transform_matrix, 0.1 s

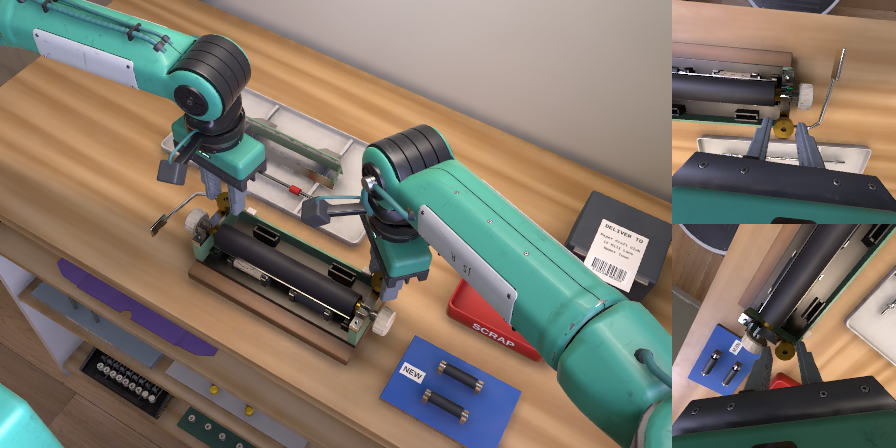R 529 -237 91, -1 0 -100, 68 73 -1, 31. L 526 2 89, 0 0 -100, 9 100 0, 31. Base. Camera 102 -382 812, 52 27 -81, 51 -86 5
right matrix: -0.734 0.679 -0.013 0.529 0.679 0.734 0.004 -0.237 0.012 -0.005 -1.000 0.091; gripper: 0.031
left matrix: -0.996 0.087 -0.004 0.526 0.087 0.996 -0.004 0.002 0.004 -0.004 -1.000 0.089; gripper: 0.031
base: 0.000 0.000 0.000

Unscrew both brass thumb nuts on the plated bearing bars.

right matrix: -0.321 0.947 -0.007 0.529 0.947 0.321 0.003 -0.237 0.005 -0.005 -1.000 0.090
left matrix: -0.834 0.552 -0.006 0.526 0.552 0.834 0.000 0.001 0.005 -0.004 -1.000 0.090
